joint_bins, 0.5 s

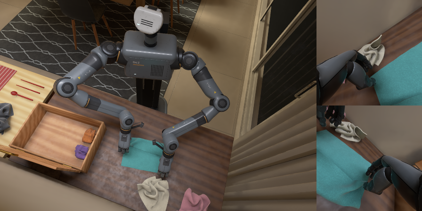R joints 82 56 -117 125 23 -66 122, 516 -95 855, -1 0 -100, 99 -12 -1, 22, tips 17 28 123, 25 67 125, 6 67 125, -14 67 121. L joints 49 54 -70 105 30 -58 69, 632 121 868, -2 0 -100, -99 11 2, 30, tips 17 -24 124, 26 -70 124, 6 -70 124, -15 -70 121. Torso joints 682. Base. Camera 836 21 2074, -45 4 -89, -5 100 8

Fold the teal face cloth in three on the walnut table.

117 122 125 119 112 131 131 64 128 128 128 128 128 128 128 128 128 128 128 128 124 123 127 119 116 135 131 79 128 128 128 128 128 128 128 128 128 128 128 128 128 128 128 128
